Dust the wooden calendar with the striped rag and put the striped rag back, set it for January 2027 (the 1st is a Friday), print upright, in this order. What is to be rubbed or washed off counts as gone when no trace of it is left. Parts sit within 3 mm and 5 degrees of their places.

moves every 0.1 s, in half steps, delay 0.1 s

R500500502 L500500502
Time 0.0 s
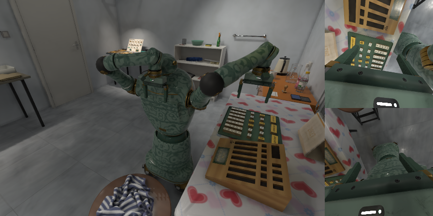C529 R492595437500600500413500549110e425554461 L611588422501600499413501549110e549557394

R500496502 L500496502
R501486504e504484507 L501488504e499486506
R503474503498500500500e506470515 L503476503498500500500e499474513
R503464505e507460519 L503466505e498466515
R503458503e507456521 L501458504e496460517
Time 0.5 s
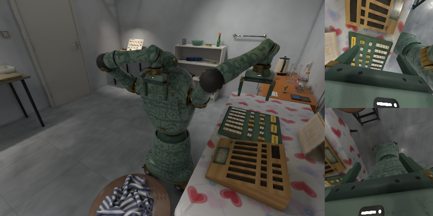C529 R492591438500600499413500549110e425550463 L611584422500600499413501549110e549554395

R500450502e510450524 L500450502e495454522
R501448504e510452522 L501448504e495454522
R500454502e509454520 L500454502e497456519
R500458500e509456518 L500458502e496460517
R500462500e508460517 L500462502e498464515
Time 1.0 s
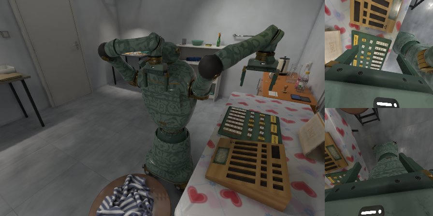C529 R492578438500600499413500549110e428537469 L611571423500600499413501549110e547542401

R500464502e508462515 L500464500e499466513
R500460502e508460515 L500460500e498462515
R500456502e510456516 L500456502e498460517
R500458500e510458516 L500458502e499460515
R500462500e507460513 L500462500e499464513
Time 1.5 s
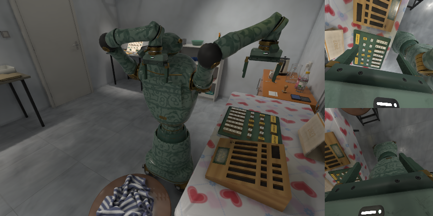C529 R492567439500600499413500549110e430526473 L611561423500600499413501549110e547532405

R500462500e507460513 L500460500e497462513
R500456500e510456514 L500456500e498458517
R500456500e510456514 L500456502e498460515
R500460500e509458512 L500460500e499464513
R500460500e509460512 L500460498e497462513
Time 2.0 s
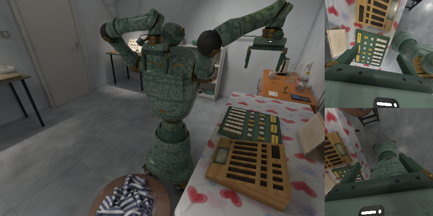C529 R492556438500600499413500549110e432515477 L611550423500600499413501549110e546522409

R500460500e509460512 L500458498e497462513
R500462500e509460510 L500460500e499464513
R500460500500500500500e509460510 L500460500e497462513
R500464498e506462509 L500464500e497466511
R500474498e503468505 L498472500e497474505
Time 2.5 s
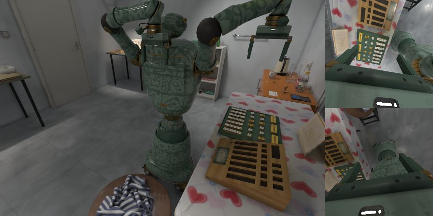C529 R492546438500600499413500549110e434504480 L611539422500600499413501549110e545512412

R500486498e501478504 L498484499502500500500e497484503
R498494500502500500500
R498498500
hold
L500496502
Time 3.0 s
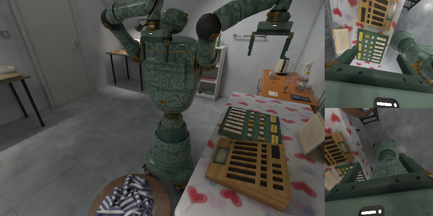C529 R491543437500600500413500549110e435499481 L611536422500600500413500549110e544508413

hold
B500500501
B500499507
B501499516
B502498527
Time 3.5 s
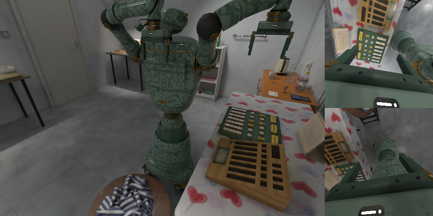C529 R492543437500600500412500548110e435499481 L612536423500600500412501548110e545508413

B503497537
B504497546
B505496554
B505496562
B505495567
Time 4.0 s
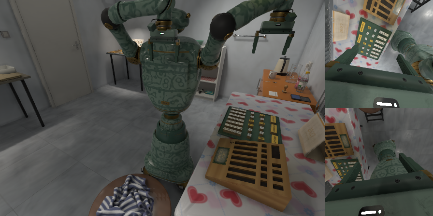C529 R504543432500600500406500533110e440499467 L624536438500600500406500533110e558508417

B506495573
B506495576
B507495580
B507494580
B506494580
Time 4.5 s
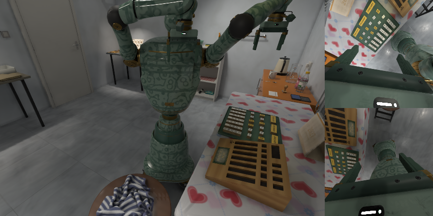C529 R526543429500600500400500505110e454499445 L640536469500600500400500505110e582508429

B506494578
B506495575
B506495572
R500500500 B505496566
B505496559
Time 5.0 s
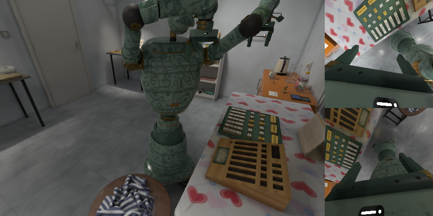C529 R547543432500600500403500477110e474499427 L645536502500600500403500477110e601508449

B504496551
B503496543
B503498533
B502499523
B501499513
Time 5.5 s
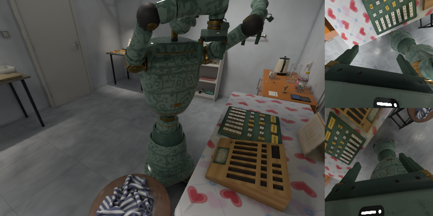C529 R559543437500600500408500461110e489499419 L644536522501600500408501461110e610508463

hold
hold
hold
hold
hold
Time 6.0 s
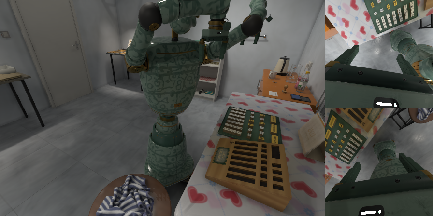C529 R560543437500600500408500460110e491499418 L644536523501600500408501460110e611508465

hold
hold
R489508490500502500500
R476520479500506500497
R457534459500512500500
R443546444500518500497
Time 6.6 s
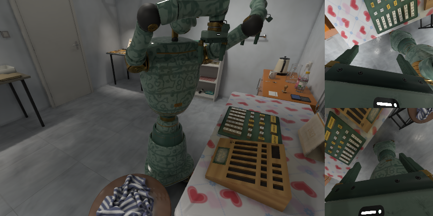C529 R558545435500600500408500462107e488500416 L644536524500600500408500460110e611508465

R435556438500520500500
R432558434500520500500
R434556434500520500500
R435556436500520500496
R433558436498520500500
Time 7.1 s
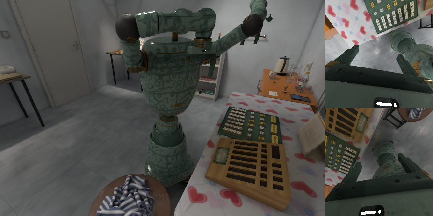C529 R541560418500600500402500479104e470509404 L644536523500600500408500460110e611508465

R432558434498520500497
R434556434500520500500
R435556436500520500500
R435556436500520502500
R435556436499520502495
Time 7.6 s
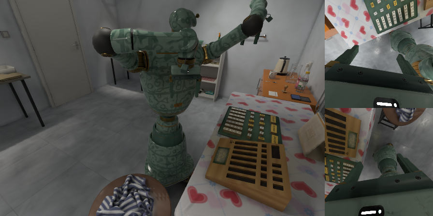C529 R523576400501600500400501498097e450520399 L644536523500600500408500460110e611508465

R434558434498520500500
R434558434498520500500
R434556434500520500500
R434556434500520500496
R435556436498520500500
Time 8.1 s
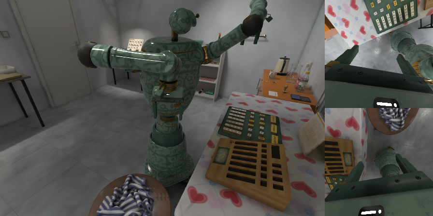C529 R504592382500600500401500517092e434531400 L644536523500600500408500460110e611508465

R434558434498520500497
R436558433500520500500
R436558433498520500497
R437558435498522500500
R437562437498522500500
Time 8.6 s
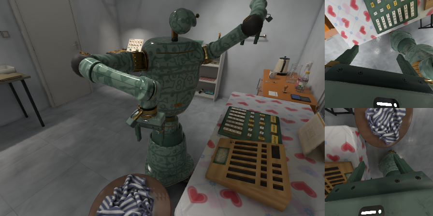C529 R486608364500600500406500535082e426540402 L644536523500600500408500460110e611508465

R444570442500522498500
R452578448500520498500
R463588460498512500500
R474598469498504500497
R485604481
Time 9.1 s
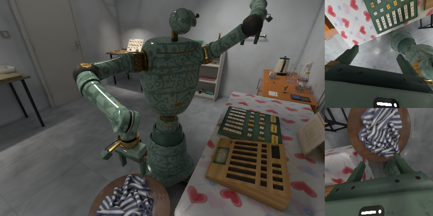C529 R471629350500600501414500551082e426550401 L644536523501600500408500460110e611508465

R494608491
R501608498
R504600499
R506576501
R505550503
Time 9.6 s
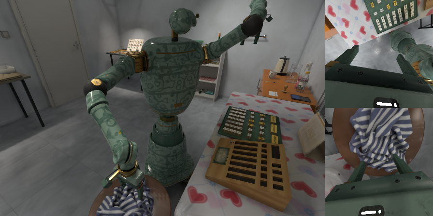C529 R468657347500600500414499551079e434566399 L644536523501600500408500460110e611508465

R504524501500502498500
R504510501
hold
hold
hold
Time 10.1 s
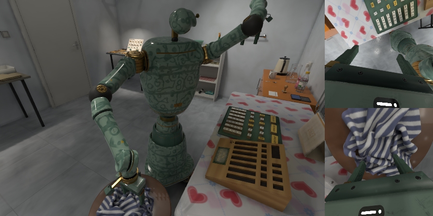C529 R469665347500600500414500551079e437570399 L644536523501600500408501460110e611508465

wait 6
R500500500
R500506500
R500510502
R499510502
R498510500
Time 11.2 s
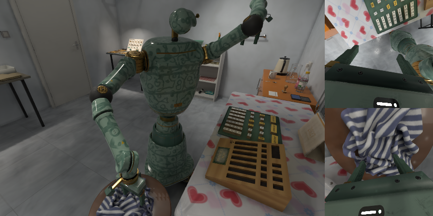C529 R469666347500600500414500551079e437571399 L644536523501600500408501460110e611508465

R500510500
R500510502
R500510502
R500510500
R500510500
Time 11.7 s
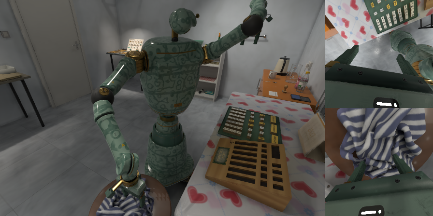C529 R469669347500600500414500551079e439573399 L644536523501600500408501460110e611508465

R500512500
R500512500
R500510500
R500510502
R500510502
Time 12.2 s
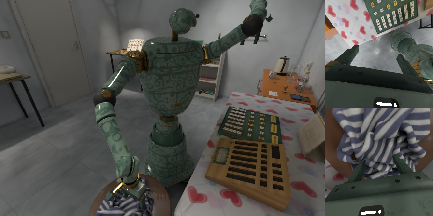C529 R469672347500600500414500551079e440575399 L644536523501600500408501460110e611508465

R500510500
R500510500
R498510500
R500510500
R500512500
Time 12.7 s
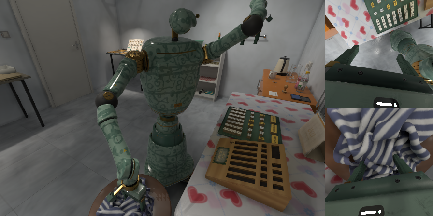C529 R469675347500600500414500551079e442577399 L644536523501600500408501460110e611508465

R498498500
hold
R500502500
hold
hold
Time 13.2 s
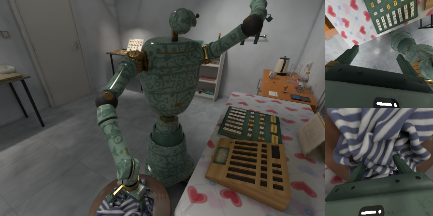C529 R469675347500600500414500551079e442577399 L644536523501600500408501460110e611508465

hold
R500498500500500500490
R500496500500500500490
R500498502500500500490
R500498502500500500490
R500498500500500500490
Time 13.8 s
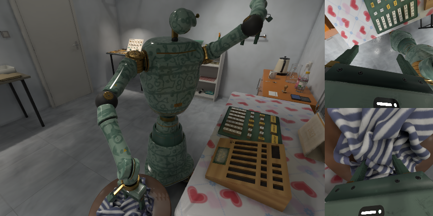C529 R469675347500600500414500551060e442577399 L644536523501600500408501460110e611508465

R500498500500500500490
R500500500500500500490
R498500500500500500490
R500498500500500498490
R500498500498500499490
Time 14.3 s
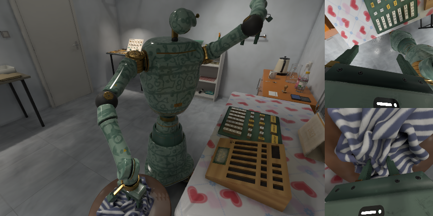C529 R469675347500600500414500551040e442577399 L644536523501600500408501460110e611508465

R500500502498500500490
R498500500500500502490
R498498500500500500490
R500498500500500500490
R500500500500500500490
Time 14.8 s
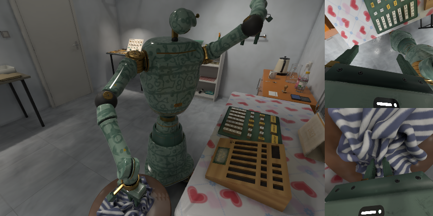C529 R469675347500600500414500551011e441577399 L644536523501600500408501460110e611508465

R500500500500500500495
R500500502500500500495
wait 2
R500498500
hold
R500490500
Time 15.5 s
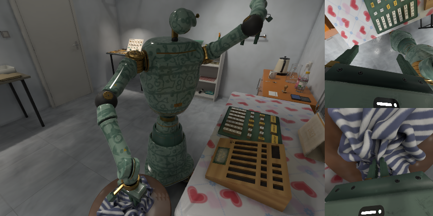C529 R469675347500600500414500551008e442577399 L644536523501600500408501460110e611508465

R500474500
R498444500
R498416500
R500398500
R500392500
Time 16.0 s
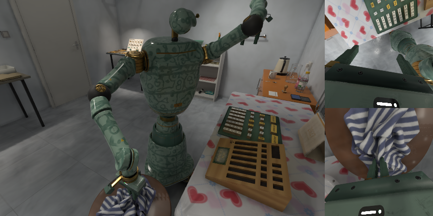C529 R469661347500600499414500551008e436569399 L644536523501600500408501460110e611508465

R498390500
R498388500
R500388502500498500500
R500390500
R498388500
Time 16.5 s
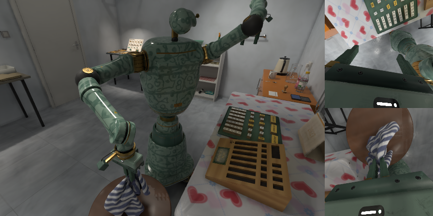C529 R469631347500600499414501551008e427554401 L644536523501600500408501460110e611508465

R498390500
R507390502
R518394508
R541408515500492500500
R565432521496482499500
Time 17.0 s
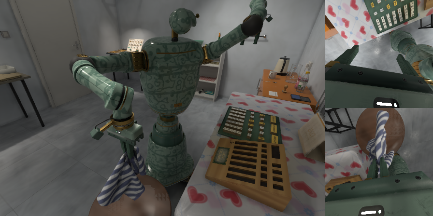C529 R472603348501600499414501551008e424542403 L644536523501600500408501460110e611508465

R585458528493474498500
R599480533493472496500e539482482
R603494534494474493500e545490481
R604498536494474493500e549494480
R604500536493474496500
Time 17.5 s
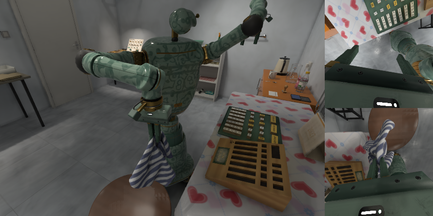C529 R497595356505600494405506529008e432536400 L644536523501600500408501460110e611508465

R604498536493472496500
R606498536494472493500
R603498534494474493500
R601500535492474494500
R604500536492474494500
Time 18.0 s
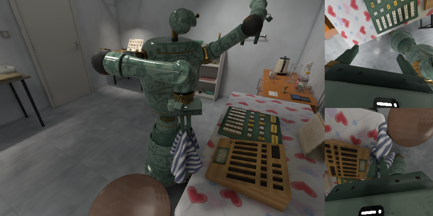C529 R525595365511599490401511504008e449535395 L644536523501600500408501460110e611508465

R606498536492474494500
R605498534492474494500
R603502534492472494500
R599506533492470494500
R590522531492472494500
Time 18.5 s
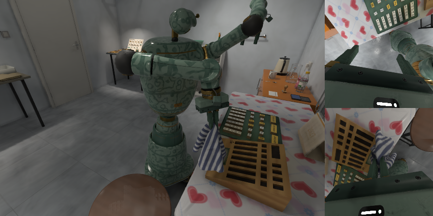C529 R554595374518597486403515478008e470535393 L644536523501600500408501460110e611508465

R575544527495480495500
R554570520497488497500
R531592511
R513604503
R502608501
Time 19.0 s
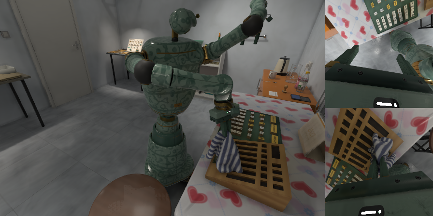C529 R569613380522597486408516465008e486545395 L644536523501600500408501460110e611508465

R498608500
R498606500
R500586500500500498500
R498558500
R498532499
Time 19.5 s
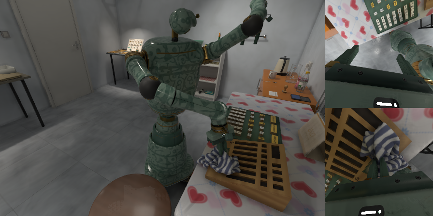C529 R570639380522596486408516465008e489561396 L644536523501600500408501460110e611508465

R498514500
R498504500
hold
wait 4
R500500500
R500504500
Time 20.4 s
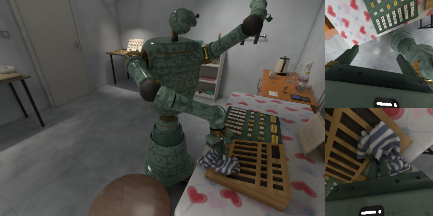C529 R569642380523596485408516465008e489564397 L644536523501600500408501460110e611508465

R500510500499498502500
R500512500
R498510500
R498510500
R498512500
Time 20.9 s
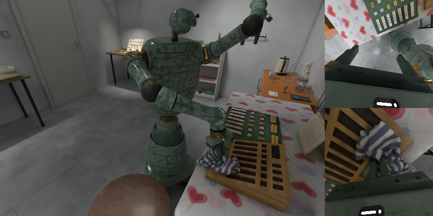C529 R569644379522596485408515465008e490565398 L644536523500600500408500460110e611508465

R500512500
R500510498
R498510500
R498512500
R498514500
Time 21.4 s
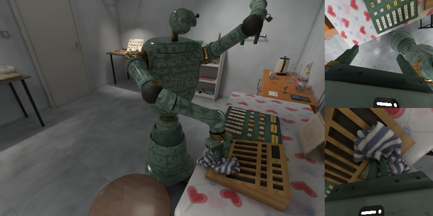C529 R569647379522596485408515465008e491567398 L644536523501600500408501460110e611508465

R500496500
hold
R500500500
hold
hold
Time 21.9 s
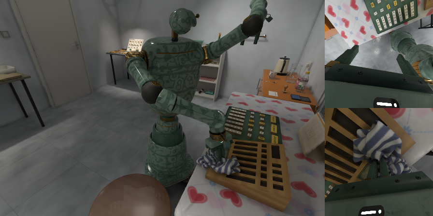C529 R569647379522596485408515465008e491567398 L644536523500600500408501460110e611508465

hold
R503500505
R509502518
R516502531
R523502542
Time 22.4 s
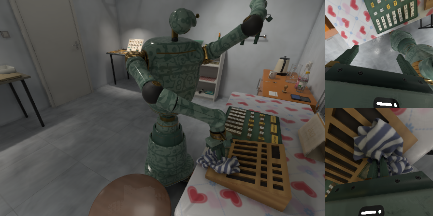C529 R570647382522596485408515465008e492567398 L644536523501600500408501460110e611508465

R526502545
R526504547
R526504547
R526502547
R524502548
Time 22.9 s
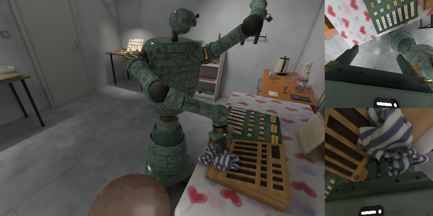C529 R577648394522596485408515465008e498568401 L644536523501600500408501460110e611508465

R522504548
R512506540
R488510526
R470510505500500500500
R467506475
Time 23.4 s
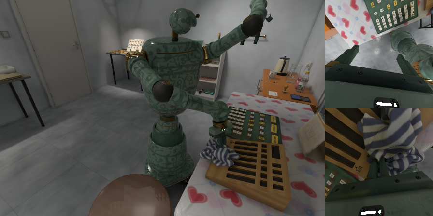C529 R579650404522596485408515465008e502568404 L644536524500600500408500460110e611508465

R471502458
R472500451
R473500449
R474500451
R472500451
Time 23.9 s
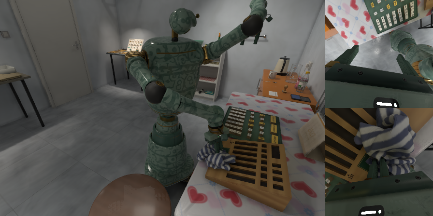C529 R572650393522596485408515465008e494568400 L644536523500600500408500460110e611508465

R472500453
R477500456
R481500464
R486500477
hold
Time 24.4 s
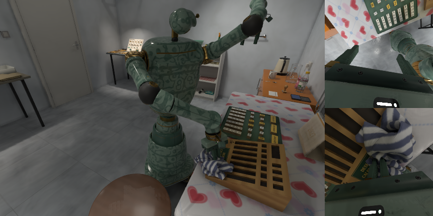C529 R565650382522596485408515465008e488567397 L644536523501600500408500460110e611508465

hold
hold
hold
hold
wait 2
R500482500
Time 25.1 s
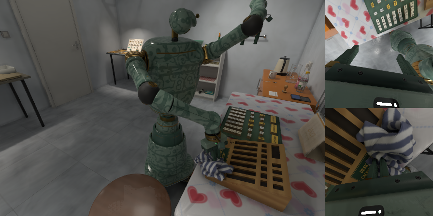C529 R565650381522596485408515465008e487567397 L644536523501600500408501460110e611508465

R500460500
R500430500
R498404500
R498388500
R498384500
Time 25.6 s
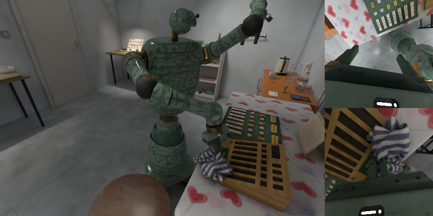C529 R565636381522596485408515465008e485558395 L644536523500600500408501460110e611508465

R498384500498500500500
R495384497
R477390491
R455406484502502501500
R430432476505516503500
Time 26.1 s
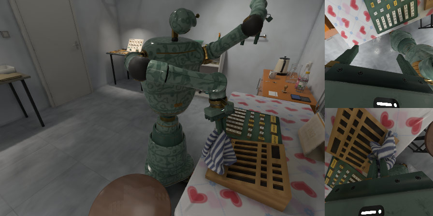C529 R563606380522596484407515465008e480539394 L644536523500600500408500460110e611508465

R412460468510528506500
R400484463510532506500
R391496461508530506500
R390500461508528506500
R390502461510530506500
